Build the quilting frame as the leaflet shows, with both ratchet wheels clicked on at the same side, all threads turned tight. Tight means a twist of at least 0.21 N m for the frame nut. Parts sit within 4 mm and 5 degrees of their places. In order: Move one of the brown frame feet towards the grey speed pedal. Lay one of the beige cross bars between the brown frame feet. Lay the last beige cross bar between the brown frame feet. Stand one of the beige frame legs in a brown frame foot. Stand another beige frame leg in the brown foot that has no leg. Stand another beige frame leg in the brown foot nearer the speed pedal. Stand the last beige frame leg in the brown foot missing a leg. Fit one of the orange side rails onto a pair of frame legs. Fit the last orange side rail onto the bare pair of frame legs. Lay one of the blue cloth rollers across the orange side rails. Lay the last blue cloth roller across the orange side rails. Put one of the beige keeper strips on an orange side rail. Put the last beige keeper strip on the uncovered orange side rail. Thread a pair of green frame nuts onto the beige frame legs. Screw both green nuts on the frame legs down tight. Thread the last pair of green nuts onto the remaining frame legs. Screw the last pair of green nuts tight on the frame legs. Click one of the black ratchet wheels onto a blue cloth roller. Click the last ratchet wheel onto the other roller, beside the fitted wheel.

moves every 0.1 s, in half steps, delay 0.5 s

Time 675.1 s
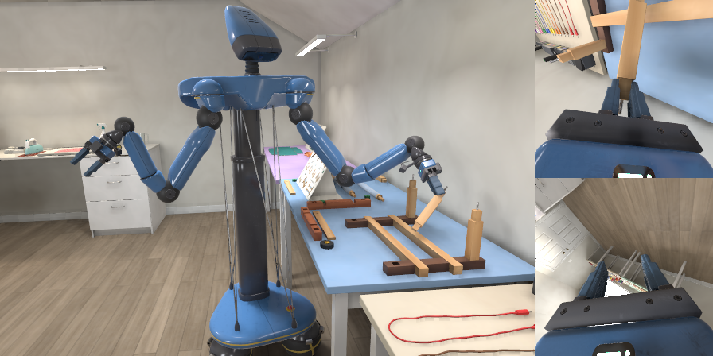C513 R320558567433565464573564477061e391592604 L658592556520573435527560575019e588588631

L433482433497526478500
L433482433497526478500
L433484436498526476500
L432484437498526476500
L432482437498526476500
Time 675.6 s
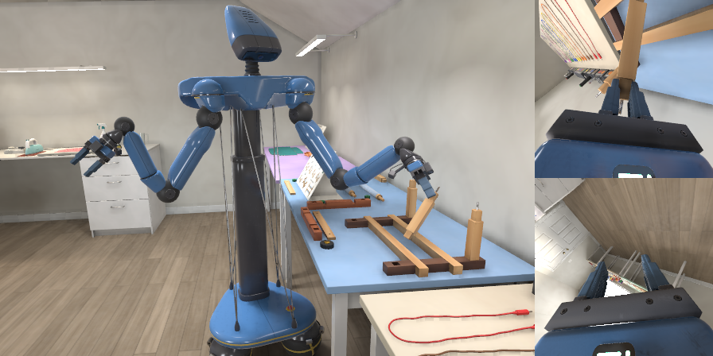C513 R320558567433565464573564477061e391592604 L641587536519568429559550564019e580590624

L434484439498526476500
L436486443498526476500
L438488447498526476500
L441488449498526476500
L446490453498526476500
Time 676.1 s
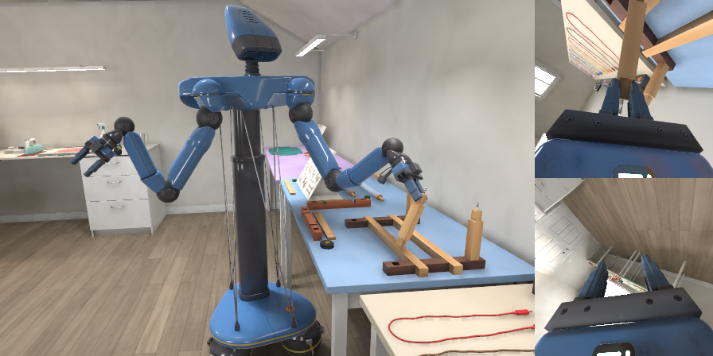C513 R320558567433565464573564477061e391592604 L622583517516563424582534545019e573590617

L452492460497526478500
L462500471498520480500
L476506479498514486500
L487518490
L496528499
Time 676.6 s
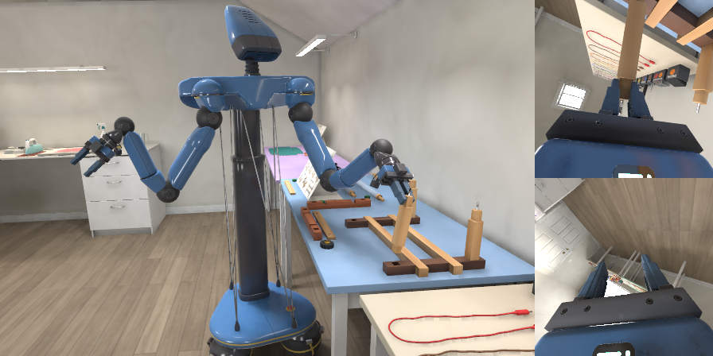C513 R320558567433565464573564477061e391592604 L605580502510559420597513522019e567587610

L500522503500500500500
L502508501
hold
hold
hold
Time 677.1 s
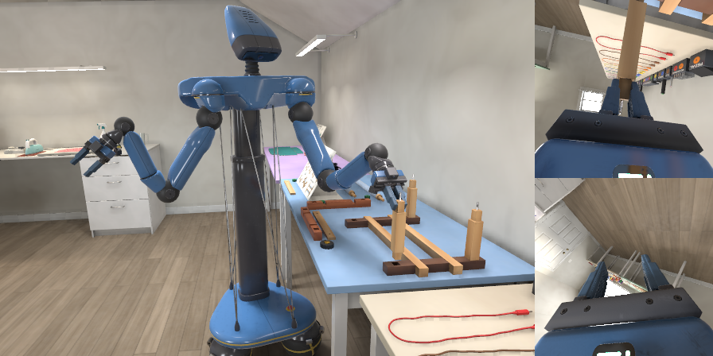C513 R320558567433565464573564477061e391592604 L597582495507557418600501508019e564587607

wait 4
L499500504
L498504506
L498508506
L500508503
L500510500
L500510500
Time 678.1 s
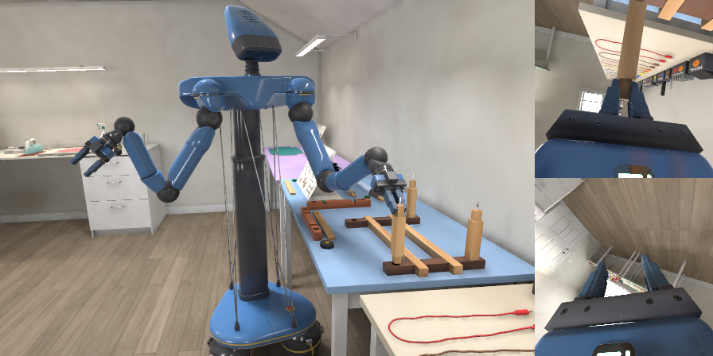C513 R320558567433565464573564477061e391592604 L597585495507557418600500508019e563588608

hold
hold
hold
L499512502
L499522502
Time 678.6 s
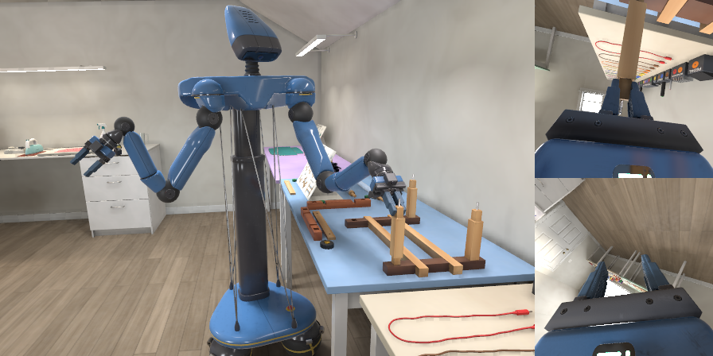C513 R320558567433565464573564477061e391592604 L597586496507556418600500508019e563589610

L499522502
L500516500
L500510500
L499504502
hold
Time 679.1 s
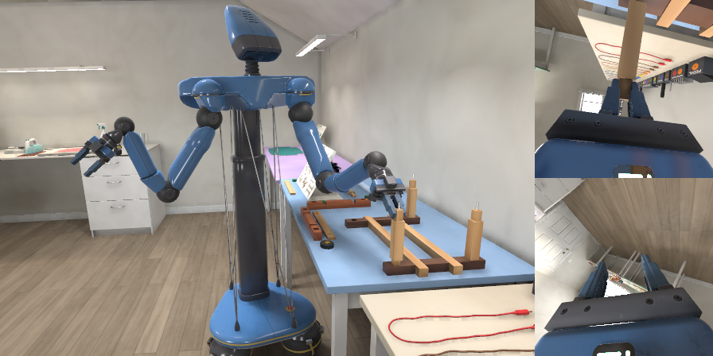C513 R320558567433565464573564477061e391592604 L597589496507556418600500508019e562589610

hold
hold
L500502500502500501521
hold
hold
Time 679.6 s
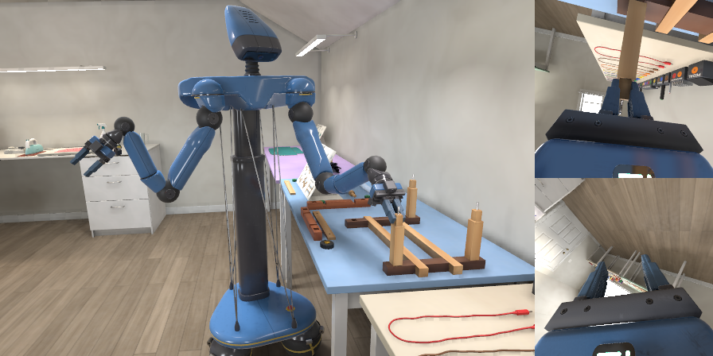C513 R320558567433565464573564477061e391592604 L597592496507556418600500509019e562590611

hold
hold
hold
L500492510
L499480527
L497470543
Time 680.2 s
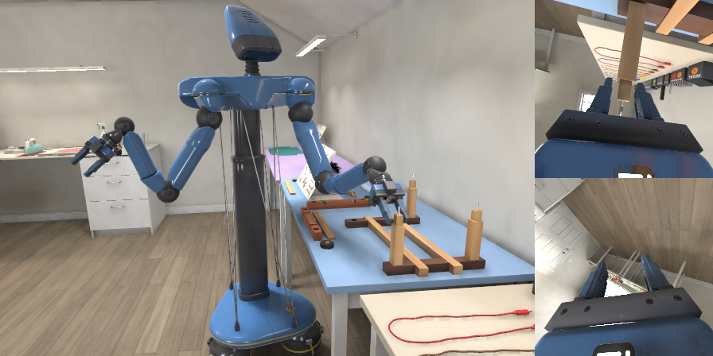C513 R320559567433565464573564477061e391592604 L597593496507557418600500509040e562590611

L495462552
L500466548500498503516
L510472536501492511500
L523476526502484520500
L532478520503480522500
L539478518502478524500
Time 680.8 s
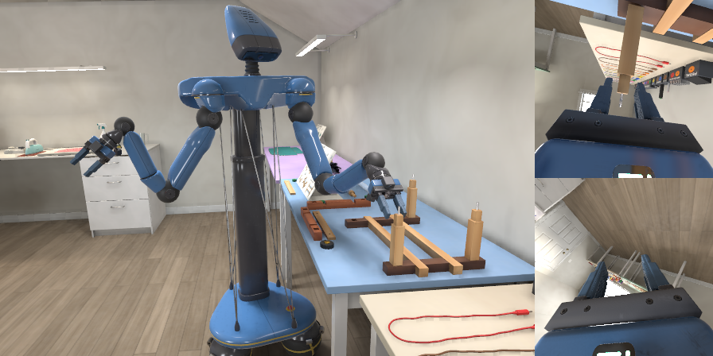C513 R320558567433565464573564477061e391592604 L597589502507557418600500509040e562592614

L542476517503476525500
L547476518503476525500
L548476517503478525500
L549476515503478525500
L549476515503476525500
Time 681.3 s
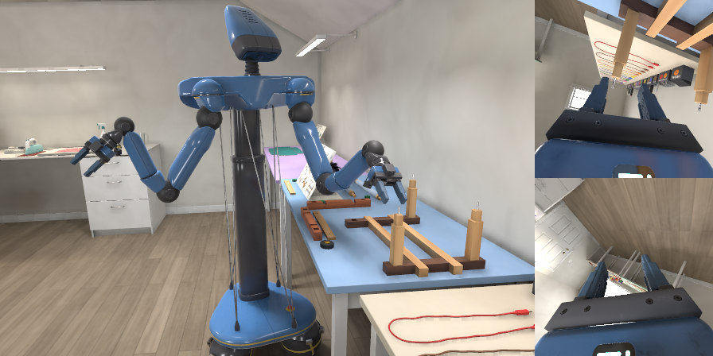C513 R320558567433565464573564477061e391592604 L601581511508559419597513519056e564593616

L551476516503476525500
L551476516503476525500
L549476518503476525500
L551474519503478522500
L551474516503478522500
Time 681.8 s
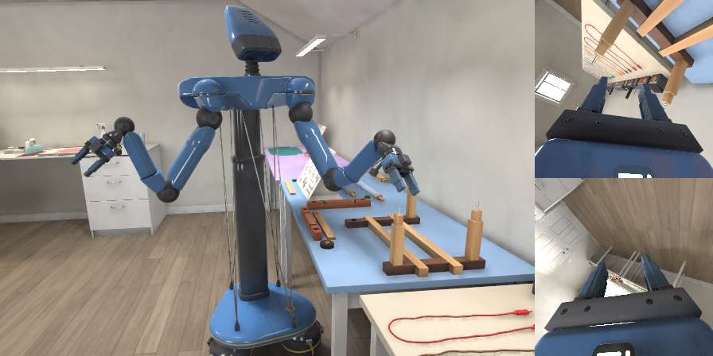C513 R320558567433565464573564477061e391592604 L613575516511563423585534540056e572587613

L551476516503476525500
L549476518503476525500
L549474518503476525500
L549474518503476525500
L547476518502478524500
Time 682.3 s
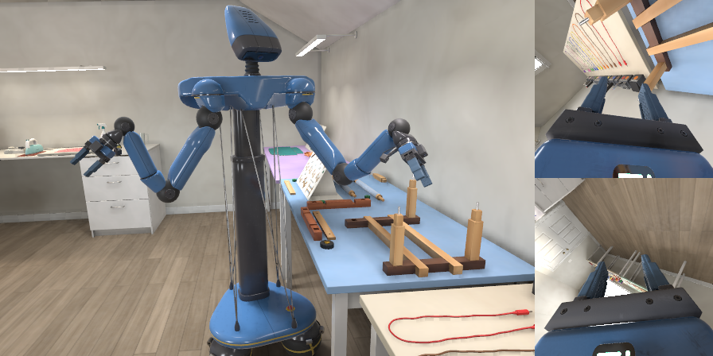C513 R320558567433565464573564477061e391592604 L627568521512568428563551559056e581580610

L548476520503476522500
L548474520504476524500
L545474520503478525500
L544476519503478522500
L536480515502480520500
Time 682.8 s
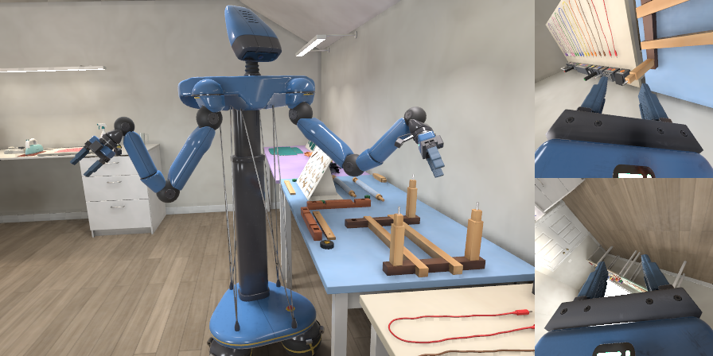C513 R320558567433565464573564477061e391592604 L641561525511573433534561572056e592570608

L529484512502484514500
L517488508501490508500
L506494505
L502498501
hold
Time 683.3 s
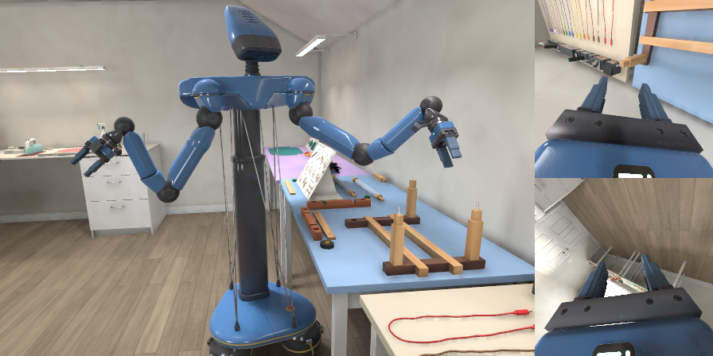C513 R320558567433565464573564477061e391592604 L654555531507577437503563578056e601558608

hold
hold
hold
B495497500
B485493499
B475488499
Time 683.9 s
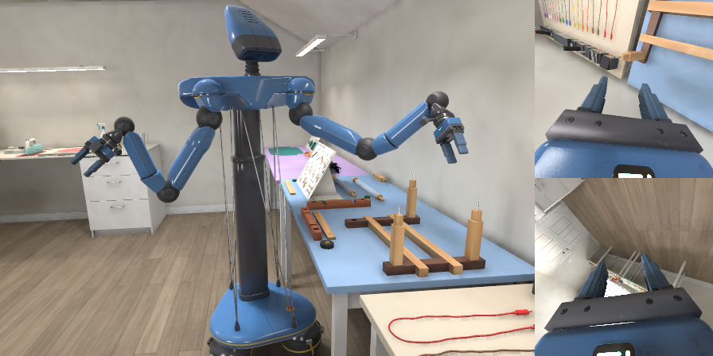C513 R320558567433565464573564477061e391592604 L658552533507578438492562578056e604554609

B466484499
B458480499
B452477498
B449475498
B448474498
B449475498
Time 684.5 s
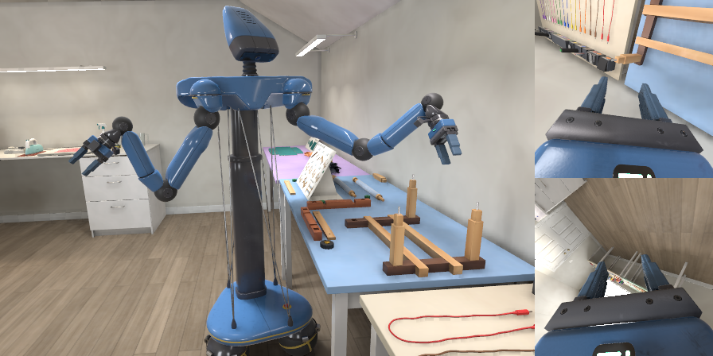C513 R315558572432565465573564477061e386592608 L653553537506579439492562578056e600554613

B451476498
B455478498
B461481498
B468485498
B477489499
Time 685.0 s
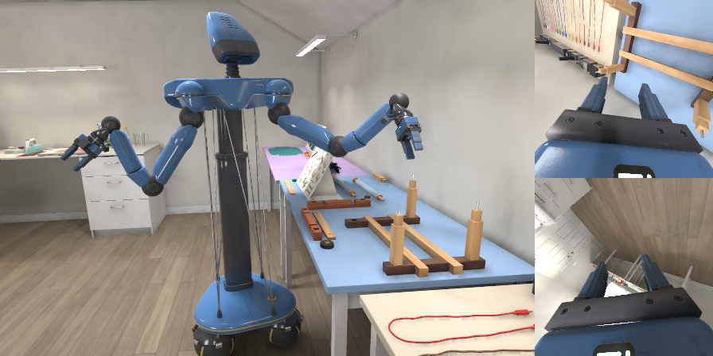C513 R292558597432565465573564477061e365592630 L630552559506578438492562578056e579554634

B487494500
hold
B496501499
B489503499
B479505499
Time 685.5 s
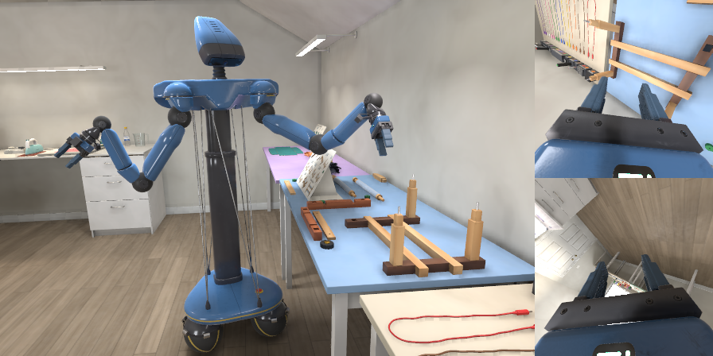C513 R274559616432565465573564476061e347592650 L612551576506578438493562578056e561554652

B472506499
B465507498
B459508498
B455510498
B451511498
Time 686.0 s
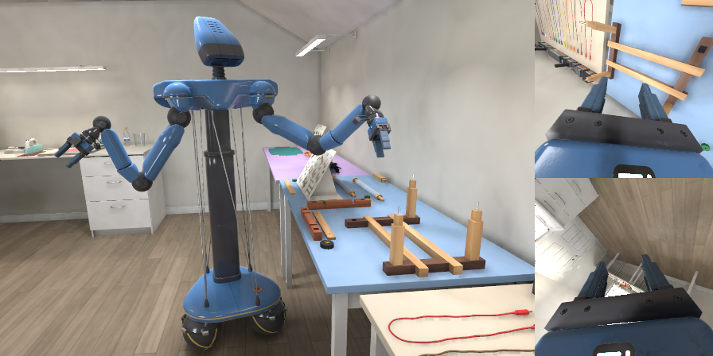C513 R273559619432565466573564477061e344592655 L611554579505579439493561579056e558554656

B446513498
B441513497
B438514497
B435515497
B433516497
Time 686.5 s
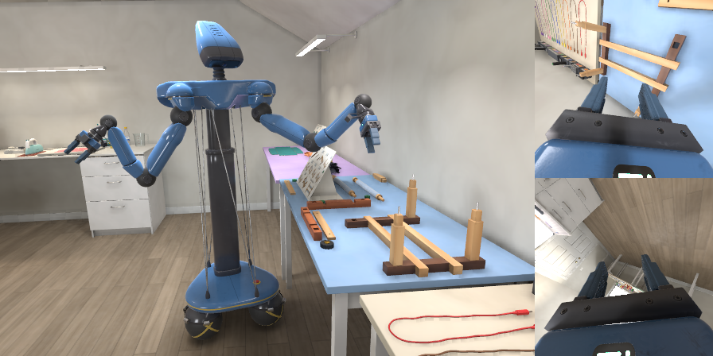C513 R270559644432565466573564476061e342592676 L608552601505579438494562578056e556554676

B432515497
B432515497
B432516497
B433516496
B434515497
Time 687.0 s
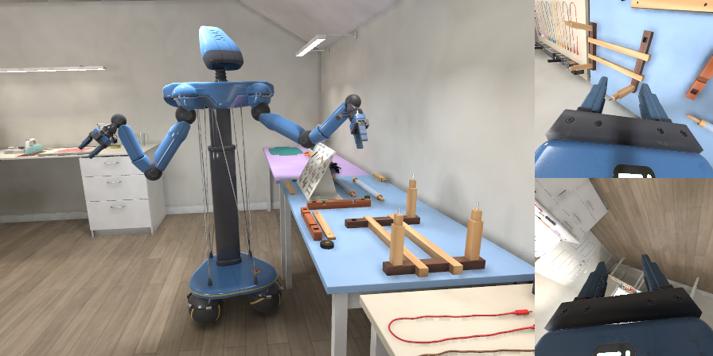C513 R267559681431565467573564475061e340592711 L604552634504578438495562578056e554554709

B437514497
B441513497
B445512497
B449511498
B454511498
